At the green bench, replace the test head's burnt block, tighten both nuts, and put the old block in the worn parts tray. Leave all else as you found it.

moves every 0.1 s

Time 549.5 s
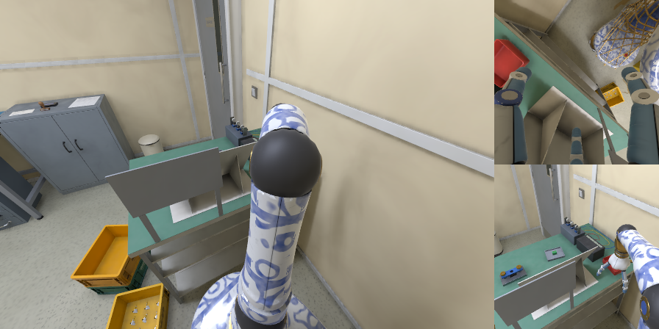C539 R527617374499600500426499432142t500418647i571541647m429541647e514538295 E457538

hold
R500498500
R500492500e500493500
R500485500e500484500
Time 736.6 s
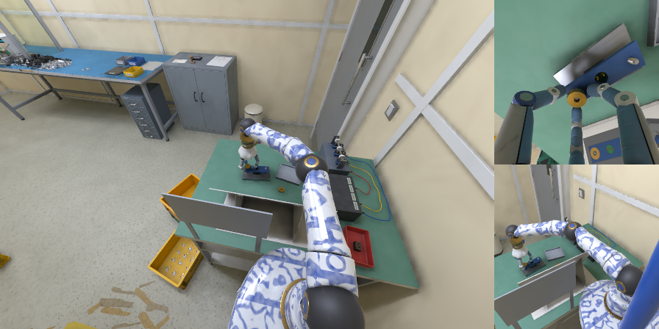C549 R501674399500600500535500406038t500473646i524514647m477514647e551604334 E511549

Rt500504500i496498500m504497500
R500499500500502500500
R500499500500505500500t500504500i496498500m504497500
R500500500500507500500t500504500i496497500m505497500
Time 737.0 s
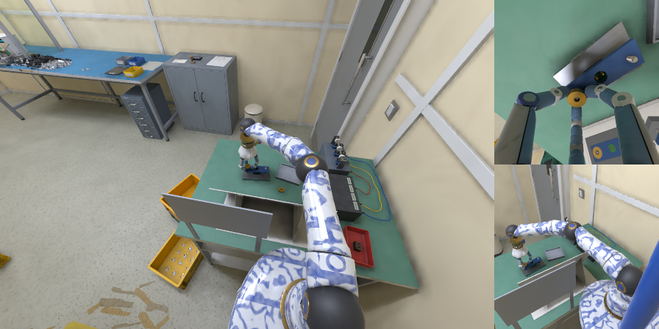C549 R501674399500600500530500405029t500478646i520512647m481511647e551604334 E511549

R500500500500512500500t500504500i496497500m505498500
R500499500500519500500t500504500i499500500m501500500e501503500
R500500500500529500500t500502499i496498498m504497498
R500500500500539500500t500506497i489495495m510493495
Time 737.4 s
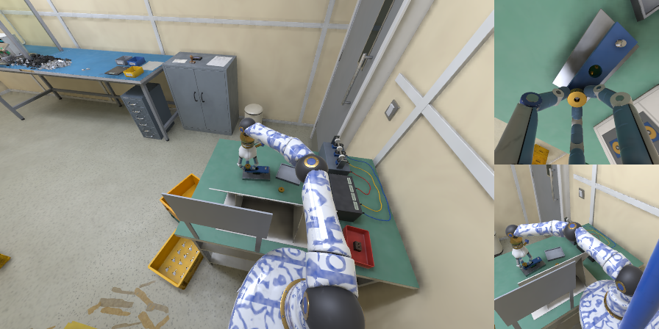C549 R501674399500600500495500400026t500480646i519510647m483511647e551605334 E511549

R500500500500548500500t500511495i483492492m515490492
R500500500500554500500t500512495i482491491m516489491
R500499500500556500500e498497500
R500499500500557500500
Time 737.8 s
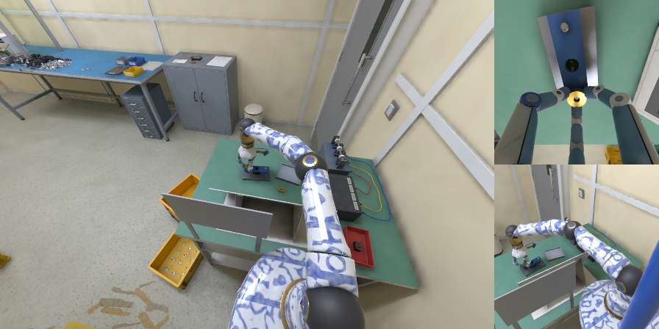C549 R502675399500600500425500433023t500480646i518510646m484509646e550603333 E511549

R500500500500557501500t500512494
R500499500500557500500e499498499
R500499499500557500500
R500499499500557500500
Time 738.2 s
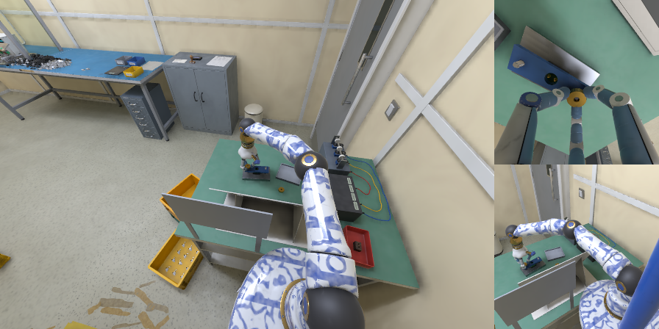C549 R502675399500600501401500512023t500480646i518510646m484509646e550601333 E511549

R500499499500557500500
R500499499500557501500
R500499499500557501500e499496500
R500499499500557500500
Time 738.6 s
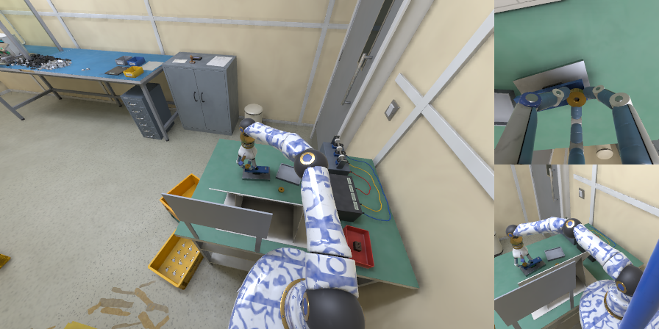C549 R503675398500600501444499583023t500480646i517510646m484509646e549598333 E511549

R499499500500557500500
R499499500500557500500e496496499
R499499500500556501500i485490492
R499499500500557501500
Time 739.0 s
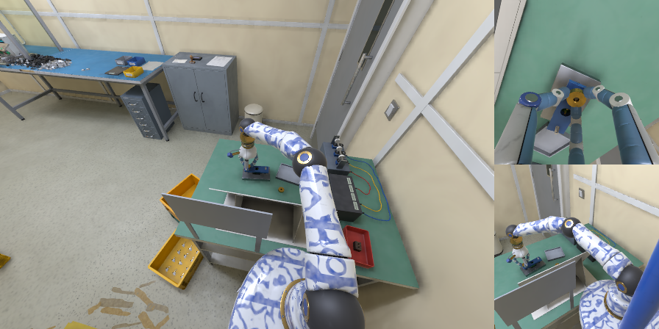C549 R503675398500600501525499597023t500480646i517510646m483509647e547596332 E511549

R499499500500557500500e496496499
R499499500500557500500
R499499500500557500500
R499499500500557500500
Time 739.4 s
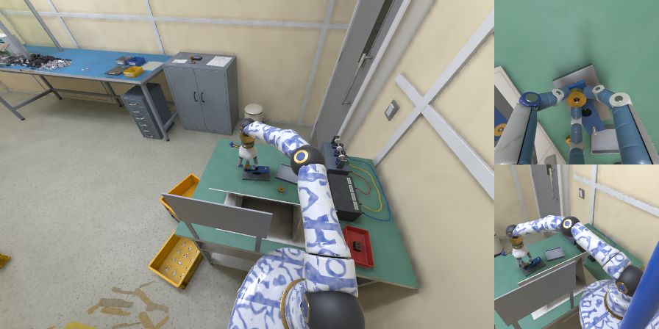C549 R502675398501600500589499545023t500480646i517510646m484509646e545594332 E511549

R499499500500557500500e496495498
R499499500501557500500
R499499501501557500500
R499499500500553500500
